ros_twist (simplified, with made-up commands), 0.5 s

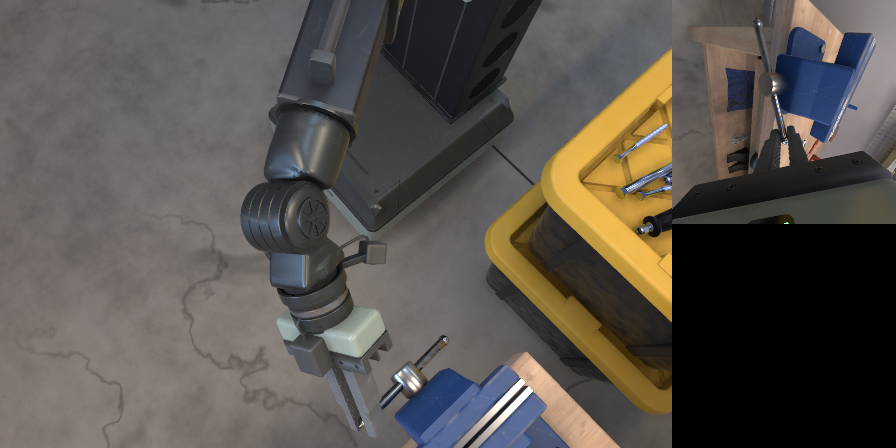R 630 558 1085, 22 76 -61, -42 64 64, 14. Camera 643 520 1773, -18 -22 -96, -77 64 0

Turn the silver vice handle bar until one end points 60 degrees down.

twist: {linear: {x: -0.041, y: -0.002, z: 0.045}, angular: {x: 0.02, y: -0.61, z: 0.23}}
gripper: {position: 0.000}
